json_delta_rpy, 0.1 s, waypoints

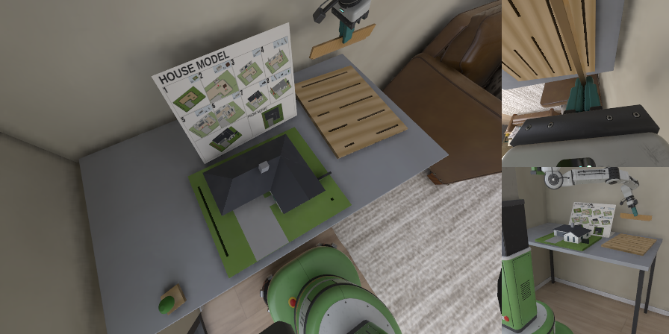R 879 -403 987, 0 -44 -90, 100 -2 1, 7. Base. Head -29 69. Camera 492 168 1349, 32 -17 -93, -48 -88 0

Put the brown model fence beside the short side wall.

{"arm": {"position": {"x": -14.2, "y": 24.8, "z": 6.6}, "rotation": {"roll": 0.4, "pitch": 0.5, "yaw": 3.7}, "grip": 0.00}, "base": {"forward": -0.2, "left": 0.2, "turn_left": 0.0}, "head": {"pan": -0.9, "tilt": -0.9}}
